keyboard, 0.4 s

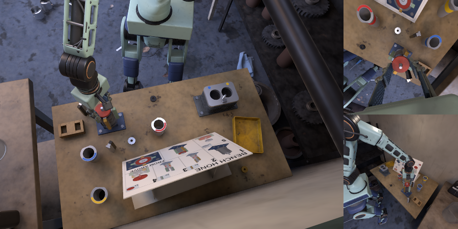R -198 784 306, 0 100 -1, -50 -1 -86, 55. Base. Camera 1765, 7 94 35, 100 -7 0

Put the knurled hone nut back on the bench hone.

> r10 z12
